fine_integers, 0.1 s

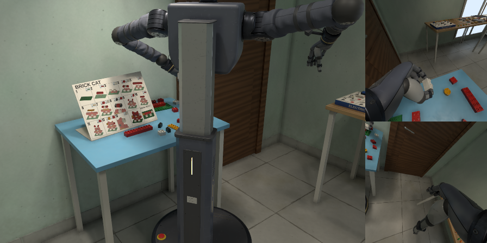R 290 -451 373, 0 0 -100, 94 34 0, 96, tips 15 -12 123, 21 106 124, 4 106 125, -13 107 122, -28 104 102. L 460 223 167, -34 -43 -84, -80 60 1, 16, tips 15 -24 124, 15 -66 125, 6 -45 63, -10 -42 56, -22 -42 51. Base. Camera -1300 -342 722, 87 30 -39, 32 -95 -1
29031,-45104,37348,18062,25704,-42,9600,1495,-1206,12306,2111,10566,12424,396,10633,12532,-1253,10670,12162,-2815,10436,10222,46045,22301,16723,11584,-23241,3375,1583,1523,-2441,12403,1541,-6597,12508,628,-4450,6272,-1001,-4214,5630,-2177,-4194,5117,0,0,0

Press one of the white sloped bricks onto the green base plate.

29056,-45145,37309,18064,25711,-41,9600,1492,-1200,12307,2113,10562,12425,393,10631,12533,-1256,10666,12164,-2816,10434,10224,44488,22215,12909,9702,-22962,3452,34,1614,-3605,12126,1685,-5511,12220,629,-4453,6264,-1050,-4166,5682,-2114,-4109,5178,0,0,1
